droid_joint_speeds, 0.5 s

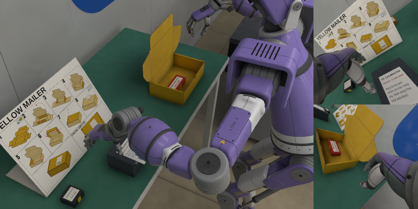R joints 27 59 9 106 84 -70 -30, 461 -350 946, 8 7 -99, 77 63 11, 32, tips 15 24 124, 21 70 126, 4 71 125, -13 71 122. L joints 22 75 -3 108 59 -55 26, 472 417 915, 0 -1 -100, -100 -4 0, 94, tips 15 8 124, 21 -101 126, 4 -102 125, -13 -102 122. Torso joints 442. Base. Camera -32 990 1821, 34 -64 -69, -88 -47 -1

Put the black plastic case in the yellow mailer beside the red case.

[0.00, 0.00, 0.00, 0.00, 0.00, 0.00, 0.00, 0.66, 0.000, 0.000, 0.000, 0.000, 0.000, 0.000, 0.000, 0.000, 0.000, 0.000, 0.000, 0.000, 0.43, -0.10, -0.14, -0.91, 0.53, 0.05, -1.01, 0.01, 0.000, 0.000, 0.000, 0.000, 0.000, 0.000, 0.000, 0.000, 0.000, 0.000, 0.000, 0.000, 0.000, 0.000, 0.000, 0.000]
